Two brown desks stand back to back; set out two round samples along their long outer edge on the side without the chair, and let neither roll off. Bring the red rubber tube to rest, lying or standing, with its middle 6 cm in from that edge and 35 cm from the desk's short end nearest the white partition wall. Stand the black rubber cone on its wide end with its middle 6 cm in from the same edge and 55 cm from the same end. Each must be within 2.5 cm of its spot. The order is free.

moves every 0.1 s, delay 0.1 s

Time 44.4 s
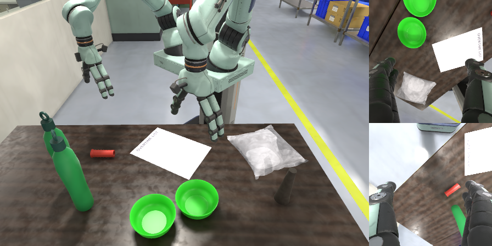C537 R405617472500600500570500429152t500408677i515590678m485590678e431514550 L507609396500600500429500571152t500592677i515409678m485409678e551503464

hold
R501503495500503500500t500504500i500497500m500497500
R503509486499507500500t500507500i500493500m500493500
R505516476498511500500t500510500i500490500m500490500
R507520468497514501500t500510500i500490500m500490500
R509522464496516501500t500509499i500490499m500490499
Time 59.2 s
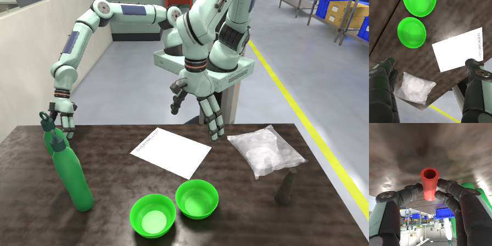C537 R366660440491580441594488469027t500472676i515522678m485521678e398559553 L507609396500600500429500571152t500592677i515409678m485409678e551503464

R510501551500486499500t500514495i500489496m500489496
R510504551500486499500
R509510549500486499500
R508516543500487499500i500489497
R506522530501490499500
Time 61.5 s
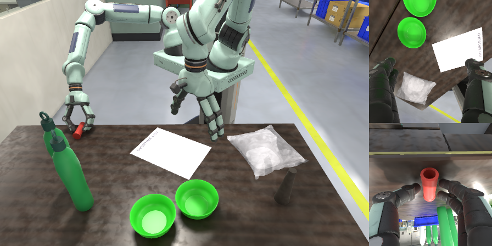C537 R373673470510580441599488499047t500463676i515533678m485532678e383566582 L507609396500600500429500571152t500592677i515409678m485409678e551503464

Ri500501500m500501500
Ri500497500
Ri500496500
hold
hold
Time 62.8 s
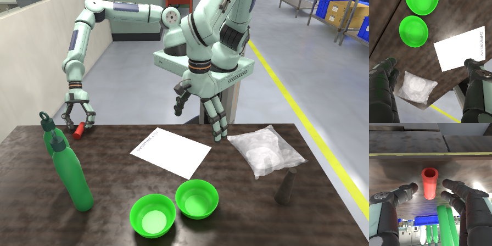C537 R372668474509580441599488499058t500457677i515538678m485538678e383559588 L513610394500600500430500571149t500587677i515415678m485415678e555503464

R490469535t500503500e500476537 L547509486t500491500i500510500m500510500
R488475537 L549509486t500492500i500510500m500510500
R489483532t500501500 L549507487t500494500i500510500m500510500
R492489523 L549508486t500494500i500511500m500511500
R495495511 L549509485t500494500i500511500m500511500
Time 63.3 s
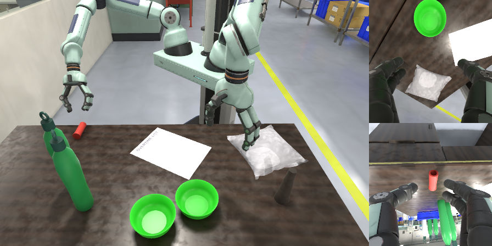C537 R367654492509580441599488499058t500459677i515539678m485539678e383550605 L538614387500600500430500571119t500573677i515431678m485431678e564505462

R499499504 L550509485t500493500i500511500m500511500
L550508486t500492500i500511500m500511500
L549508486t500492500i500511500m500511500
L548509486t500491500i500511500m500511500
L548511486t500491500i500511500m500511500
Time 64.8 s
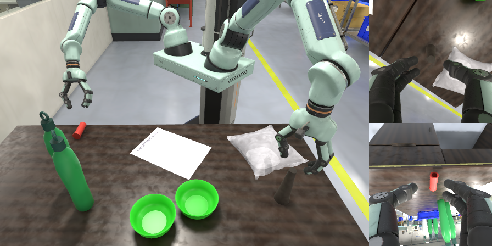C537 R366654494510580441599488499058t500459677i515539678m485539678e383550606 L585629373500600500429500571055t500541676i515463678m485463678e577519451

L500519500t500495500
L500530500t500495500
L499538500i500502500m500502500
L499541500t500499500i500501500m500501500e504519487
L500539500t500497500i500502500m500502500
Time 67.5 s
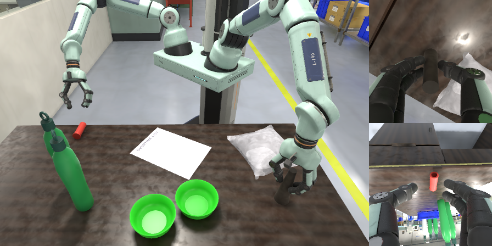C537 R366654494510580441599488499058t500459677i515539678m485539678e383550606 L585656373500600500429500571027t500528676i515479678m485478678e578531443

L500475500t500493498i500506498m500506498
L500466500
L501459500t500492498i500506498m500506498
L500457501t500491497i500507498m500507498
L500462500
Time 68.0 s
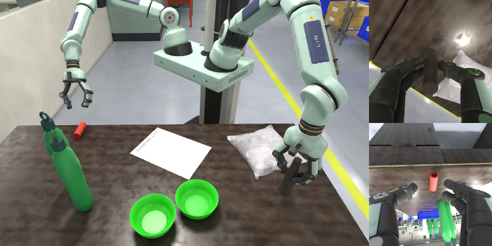C537 R366654494510580441599488499058t500459677i515539678m485539678e383550606 L585639373500600500429500571025t500527676i515480677m485479678e577522449

L500470500
L500484500m500507498
hold
hold
L500500500
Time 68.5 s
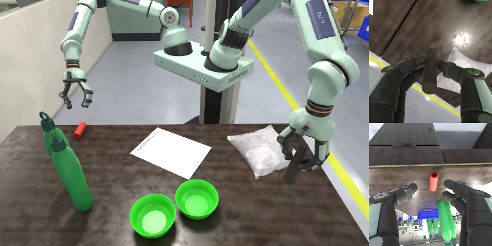C537 R366654494510580441599488499058t500459677i515539678m485539678e383550606 L585629373500600500429500571023t500526676i515481677m485480678e577518451

L498499501
L490500506
L479501512
L468502518
L460503523
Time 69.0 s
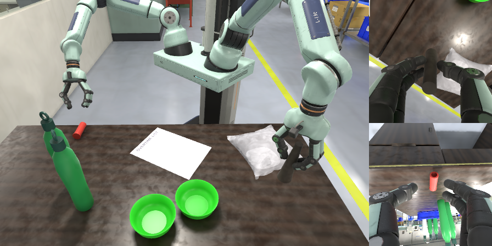C537 R366654494509580441599488499058t500459677i515539678m485539678e383550606 L579630376500600500429500571023t500526676i515481677m485480678e574515454

L456503526
L455503527
L454503527e489488511
L454503527
L454504527
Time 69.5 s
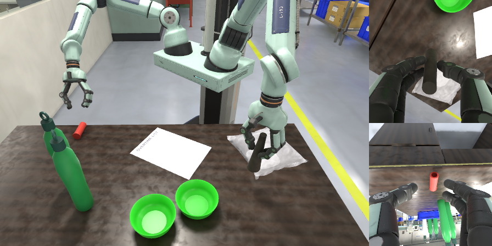C537 R366654494510580441599488499058t500459677i515539678m485539678e383550606 L555632390500600500429500571022t500526676i515481677m485480678e567507460

L453504526
L454503526
L455503527
L454503527
L454504527
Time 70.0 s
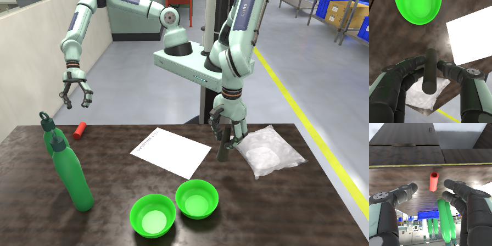C537 R366654494509580441599488499058t500459677i515539678m485539678e383550606 L530634405500600500429500571022t500526676i515481677m485480678e558504464

L454504527
L454504527
L453503527
L453503527
L454504527e477502502
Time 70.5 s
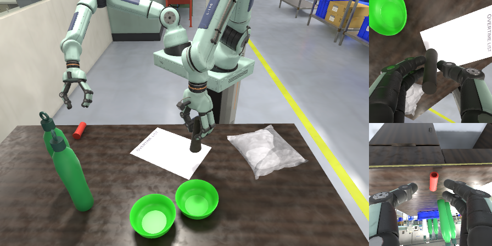C537 R366654494509580441599488499058t500459677i515539678m485539678e383550606 L505636420500600500429500571022t500526676i515481677m485480678e545503466

L454504527
L454503526
L454503526t500492498m500507497
L454504527
L454504527
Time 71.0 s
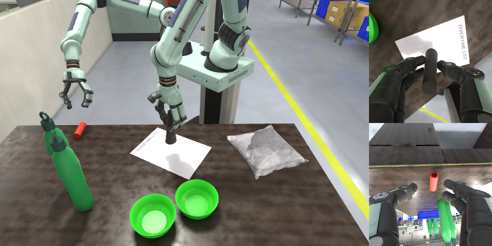C537 R366654494509580441599488499058t500459677i515539678m485539678e383550606 L480638434500600500429500571022t500526676i515481677m485480677e529505469

L454503527
L454503527
L454503526
L454504526e471511509
L454504527
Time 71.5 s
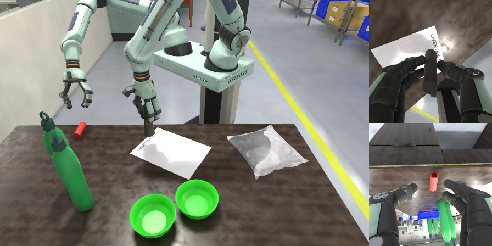C537 R366654494509580441599488499058t500459677i515539678m485539678e383550606 L455641449501600500429500571022t500526676i515481677m485480677e512510474

L455504527
L455505527
L455508526
L458515524
L464521521
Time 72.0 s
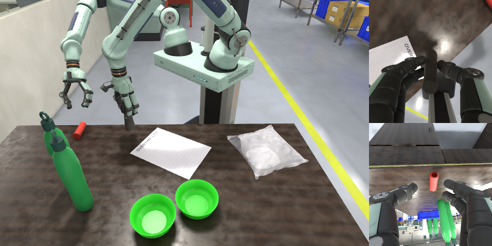C537 R366654494509580441599488499058t500459677i515539678m485539678e383550606 L431644463501600500429500571022t500525676i515482677m485481677e494519482

L477524514
L490523506
L497517501
L500510500
L500504500
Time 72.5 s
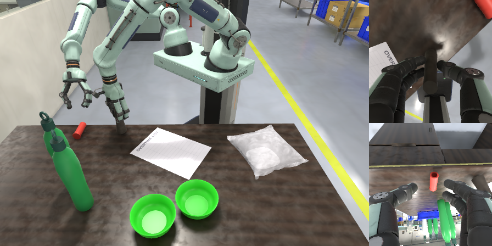C537 R366654494509580441599488499058t500459677i515539678m485539678e383550606 L422655468501600500429500571022t500525676i515482677m485481677e486527484

hold
hold
hold
Lt500496499i500503499m500503499
Lt500499500i500501500m500501500
Lt500501500i500499500m500499500
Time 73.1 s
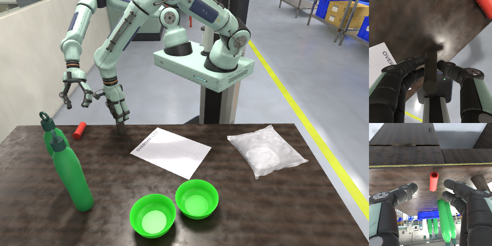C537 R366654494510580441599488499058t500459677i515539678m485539678e383550606 L422656468500600500429500571022t500526676i515481677m485480677e486527483

Li500499500
Lt500501500i500499500m500499500
Li500498500m500499500
Lt500505500i500494500m500494500
Lt500510500i500487500m500487500
Lt500510500
Lt500504500i500492500
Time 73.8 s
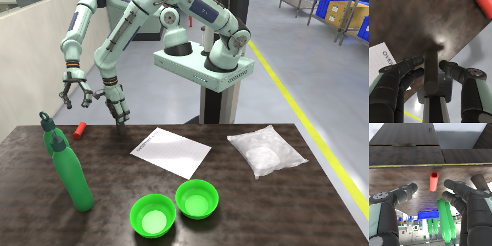C537 R366654494510580441599488499058t500459677i515539678m485539678e383550606 L422656468500600500429500571041t500535677i515472678m485470678e486527483

Lm500498500
Lt500498500
L500495500t500503500i500495500m500495500
L500487500t500507500i500491500m500492500e506493498
L500475500t500510500i500489500m500489500
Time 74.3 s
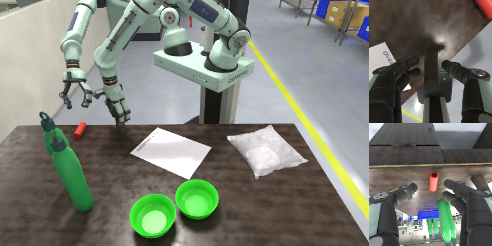C537 R366654494510580441599488499058t500459677i515539678m485539678e383550606 L422654468500600500429500571055t500540677i515462678m485462678e487525483

L501465499
L501458500
L500453500
L500452500
L500454500
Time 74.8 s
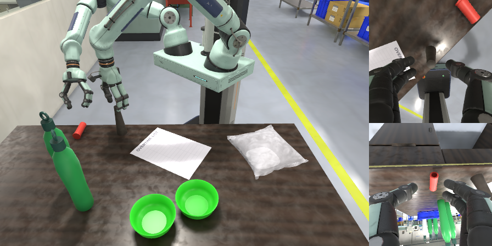C537 R366654494510580441599488499058t500459677i515539678m485539678e383550606 L423631468499600500429500571069t500547677i515455678m485455678e496514486

L500459500
L500468499
L500480500
L499491500
hold
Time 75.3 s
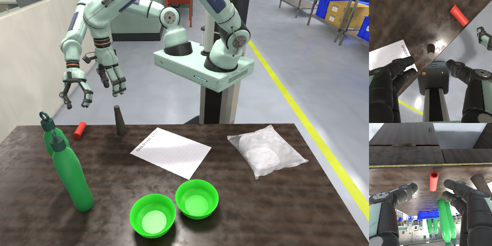C537 R366654494510580441599488499058t500459677i515539678m485539678e383550606 L422616468500600500429500571069t500547677i515455678m485455678e500509489

hold
hold
hold
hold
hold
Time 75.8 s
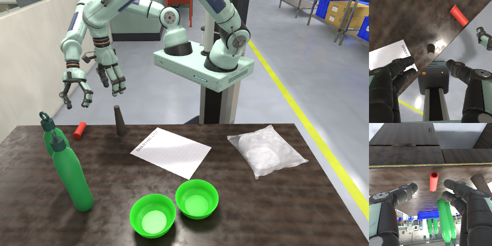C537 R366654494510580441599488499058t500459677i515539678m485539678e383550606 L422617468500600500429500571069t500547677i515455678m485455678e500509489

hold
hold
hold
hold
hold
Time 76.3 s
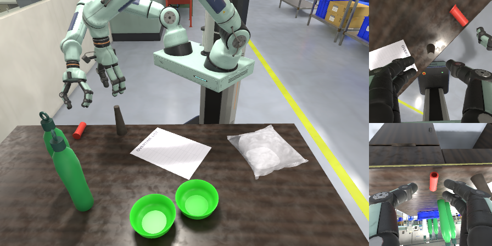C537 R366654494510580441599488499058t500459677i515539678m485539678e383550606 L422617468500600500429500571069t500547677i515455678m485455678e500509489

done
